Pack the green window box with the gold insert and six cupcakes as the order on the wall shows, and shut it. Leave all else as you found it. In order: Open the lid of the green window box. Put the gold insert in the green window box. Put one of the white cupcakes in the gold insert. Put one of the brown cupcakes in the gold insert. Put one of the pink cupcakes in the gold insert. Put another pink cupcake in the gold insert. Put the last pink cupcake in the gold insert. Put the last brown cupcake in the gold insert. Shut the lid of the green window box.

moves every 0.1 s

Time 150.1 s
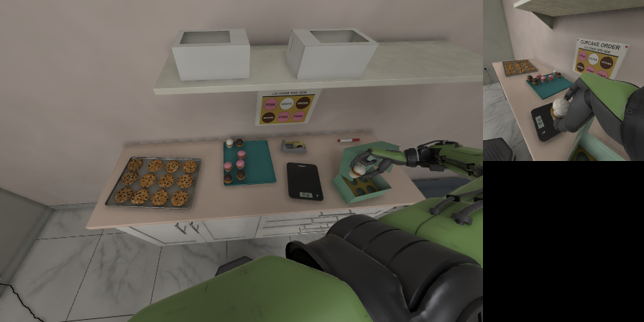C554 R619634336451586483443483580024t515519624i515573625m506544571r490540563e619562280

R537503498499517496500
R530509501499518496500
R525514503499519496500
R520517506498519497500
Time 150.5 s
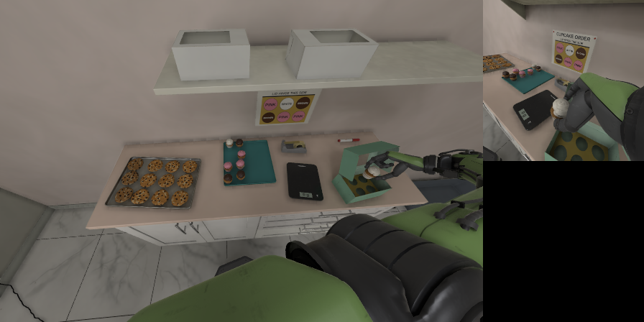C554 R633637336453588495465487593024t515519624i515573625m506544571r490540563e620566276

R517519507498519498500
R515520508499519498500
R514520510499519498500
R512520511499519498500
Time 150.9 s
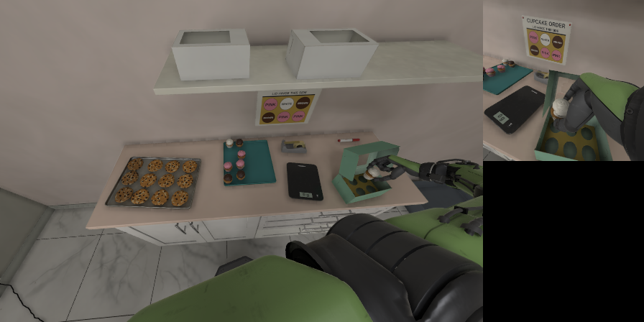C554 R640645340455589506492490599024t515519624i515573625m506544571r490540563e620570273

R510519510499519498500
R509519510499519498500
R508519510499519498500
R507514508499515499500
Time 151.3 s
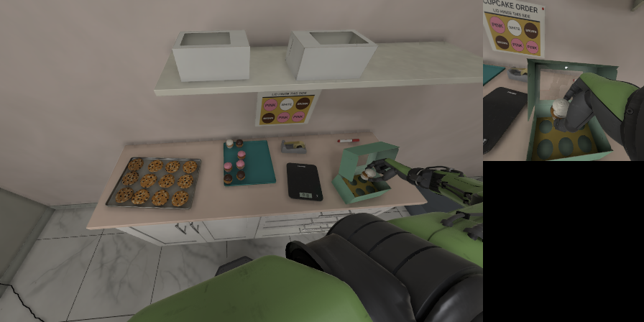C554 R644654345460590516520491598024t515520624i515573625m506544571r490540563e620574270

R504506504
hold
hold
R503507504499508499500
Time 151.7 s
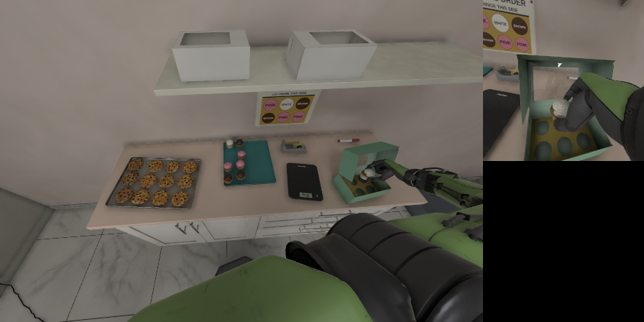C554 R645656346462591518526492596024t515520624i515573625m506544571r490540563e620575269

R505514507499515499500
R505515507499516499500
R504512506499514499500
R503508504500510498500
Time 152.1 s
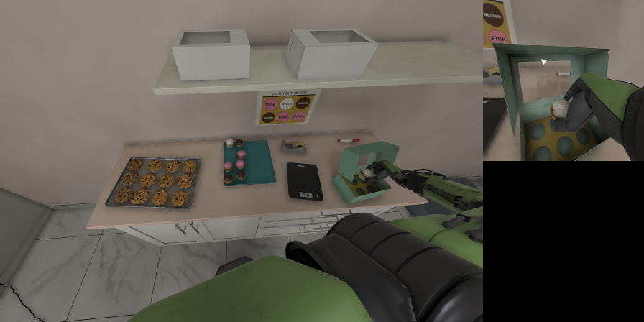C554 R648661349468591525547493588024t515520624i515573625m506544571r490540563e619576268

R501504502500506499500
hold
hold
R500500500500500499500
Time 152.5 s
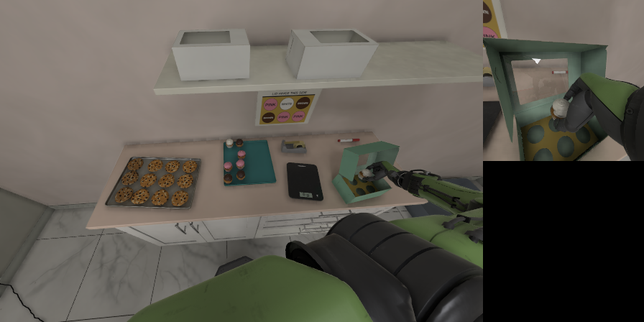C554 R648662349470592526551492585024t515520624i515573625m506544571r490540563e619576268

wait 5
R499499500
hold
hold
hold
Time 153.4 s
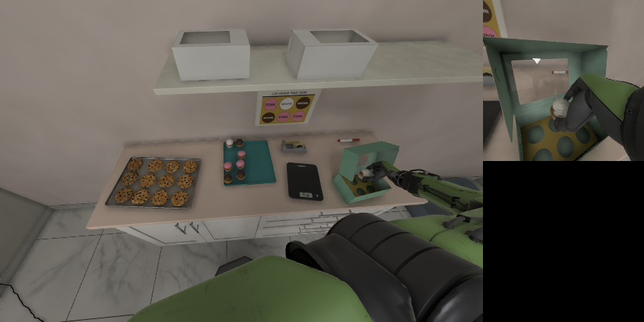C554 R648662350470592526551492586024t515520624i515573625m506544571r490540563e619576268

R500501500500503500500
R500503501500506500500
R500505502500509500500t499502500
R501507503501513499500
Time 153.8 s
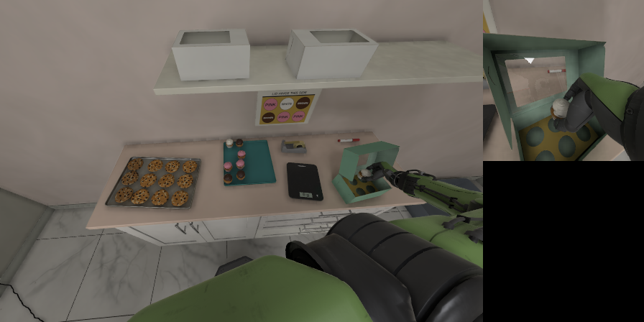C554 R648664350472592528558492581024t515520624i515573625m506544571r490540563e619576268

R500508503501515498500
R499509502501515497500t500502500
R499509501502515496500i501497500
R498510501502515496500
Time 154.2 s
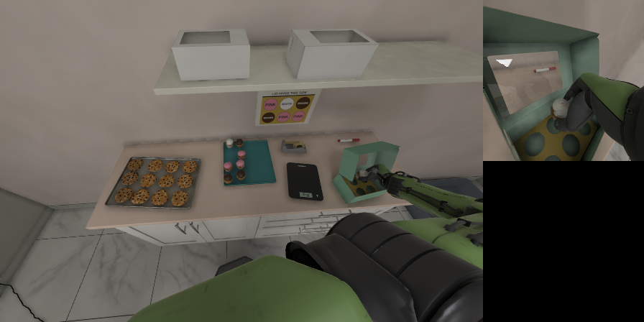C554 R649668352485592536576488564024t514520624i515573625m506544571r490540563e619579266

R498512501503515497500
R498515502503515499500
R498519502504515501500t501503500
R499522502504513503500
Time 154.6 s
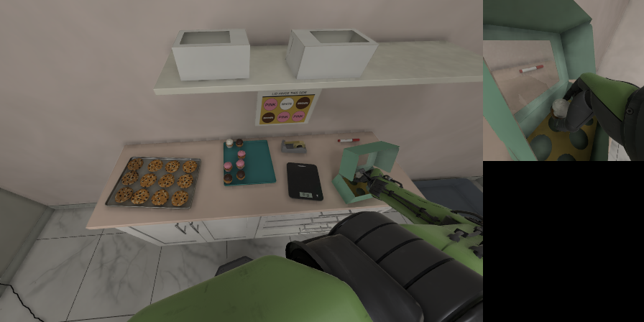C554 R649675352494590543588485545023t514520624i516572625m506544571r490540563e615590264

R500520501503510504500
R500516501503507504500
R501511500502505503500
R500509500502504503500
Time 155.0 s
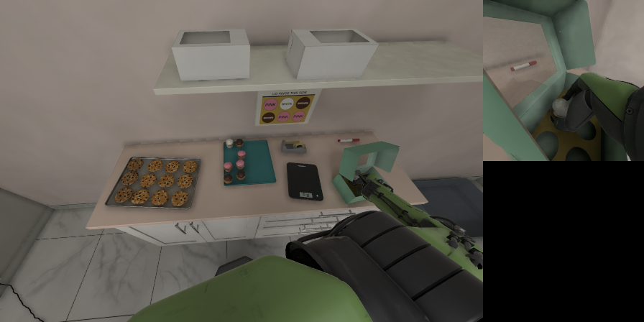C554 R649682353493588547593488535023t515520624i516573625m506544571r490540563e609600265

R500506500502503503500
R500504500501502502500
hold
hold
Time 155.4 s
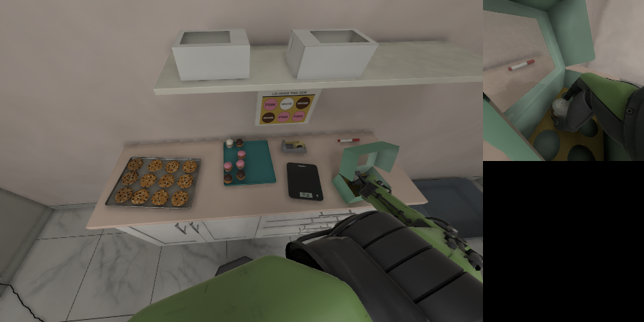C554 R649683353492587548594490533023t515520624i516573625m506544571r490540563e607602266

hold
R500500500t501501500i500499500
R500501500t500499500i500500501
Rt500498500i500502500
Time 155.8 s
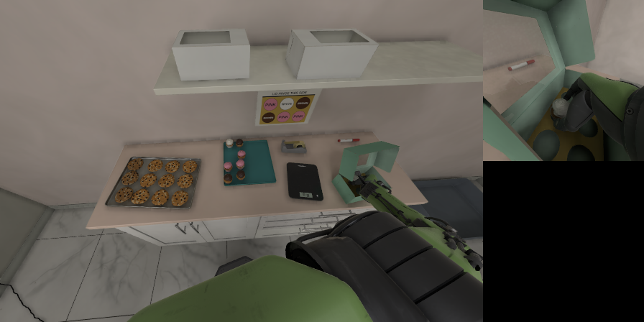C554 R649683353492587548594490533024t515520624i516573626m506544571r490540563e607602266

R499501500t499497500i500503500
Rt499495500i500504499
R500500500t500492500i500506500m500500501r500500501
Rt500491500i500505500m500500502r500500502
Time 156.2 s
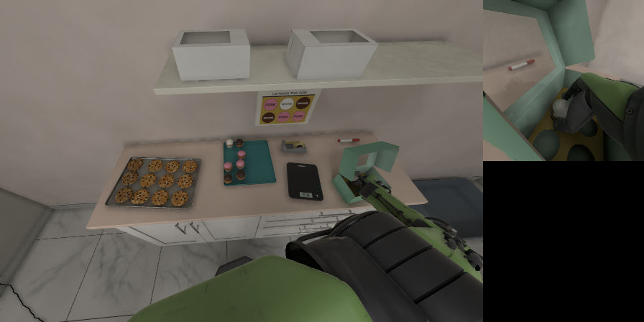C554 R649684353492587548594490533030t516516624i516579626m506543571r490540563e607602266

Rt500491500m500500503r500500503
Rt499493500
hold
R500499500t498496500m500500501
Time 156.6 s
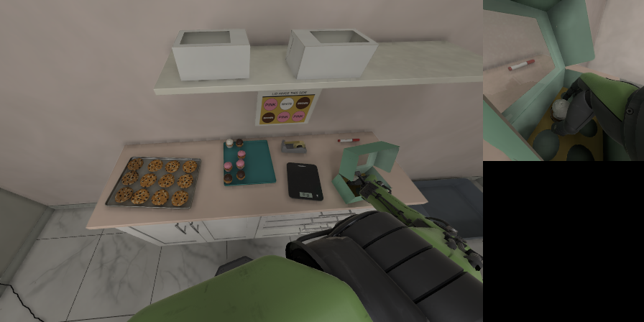C554 R649683353492587548594490533037t516510624i516581626m506543574r490540566e607602266

R500495500500501500500
R501489501501501500500t499501500
R501481500501500500500t500504500
R499475498501498500500
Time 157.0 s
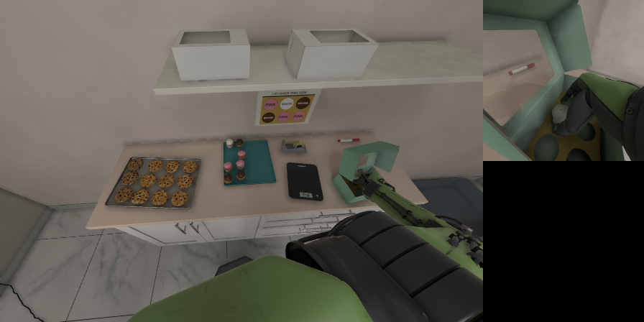C554 R649678353492587549594490532037t514510624i516581626m506543574r490540566e610598264

R498473494500493503500
R496475492499488506500
R494483491497485509500
R493492490496484510500
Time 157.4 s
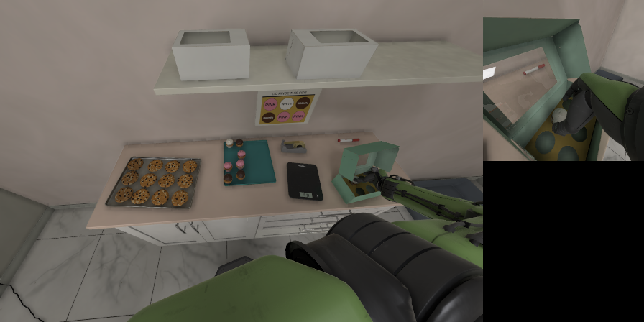C554 R646669349475587544587500549035t515512624i516581626m506543574r490540566e619580265

R494496489496484510500
R494496487496484510500
R493496484497483510500
R491495482498483510500
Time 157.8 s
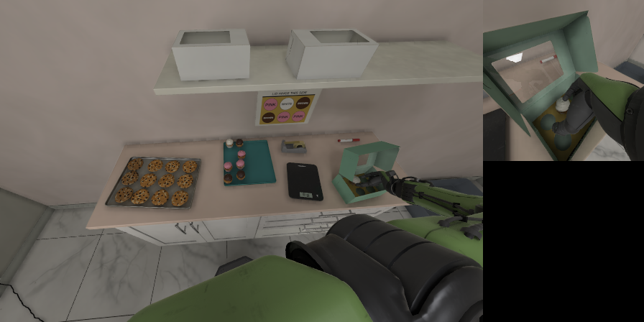C554 R643668344456584532574513566035t515512624i516581626m506543574r490540566e620575266

R490494481499483510500
R489493479500483509500
R488493477501483509500
R486491476502484510500
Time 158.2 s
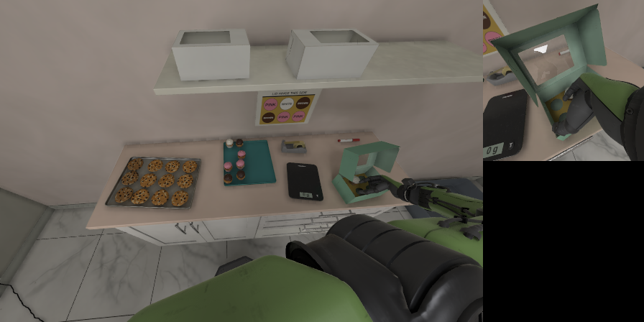C554 R637665333437576517550523584035t515512624i516581626m506543574r490540566e620576264

R484491475503484510500
R481492474504483509500
R476495475505483508500
R469499478506483507500
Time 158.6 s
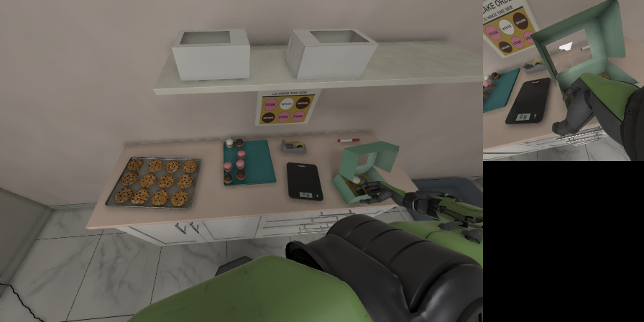C554 R628662322425566504525522594035t515512624i516581626m506543574r490540566e620578261

R458504489508484505500
R450508499509486503500
R446509508510489501500
R446508513510491499500
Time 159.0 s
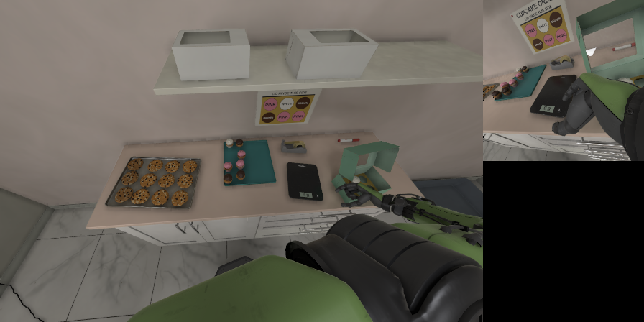C554 R610665322422563498506511599035t515512624i516581626m506543574r490540566e619581259

R446507515510493498500
R446506515511495496500
R446504516511496495500
R446502515511498494500
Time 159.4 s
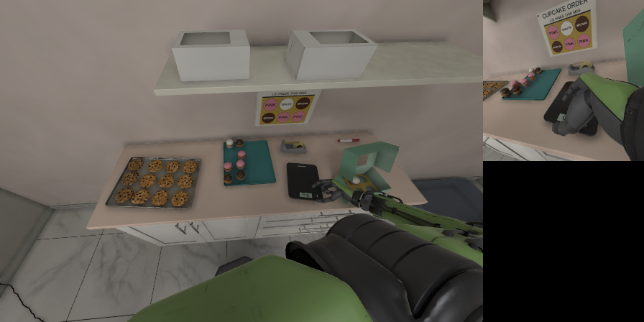C554 R586668328426567502498495600035t515512624i516581626m506543574r490540566e618585256

R445501515511499493500
R445499514511500492500
R445498512512502491500
R445497510512504490500
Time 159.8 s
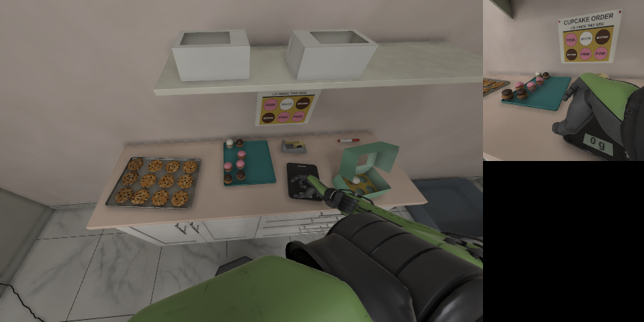C554 R560668335436575516497476597035t515512624i516581626m506543574r490540566e614593252

R444496508512506489500
R444495507512507488500
R445496507510507488500
R446497507508506488500
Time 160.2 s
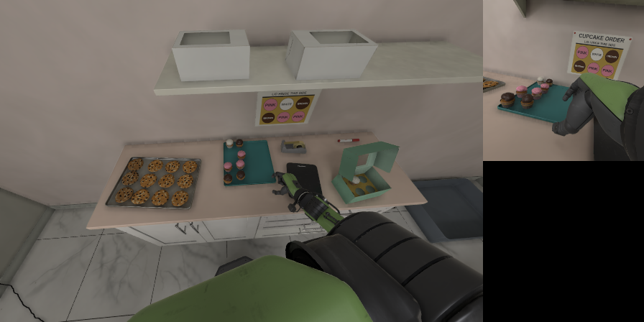C554 R539667339450580533501463593035t515512624i516581626m506543574r490540566e598613241

R448498507506504487500
R448498508503502487500
R447498510500500487500
R446499510498497487500
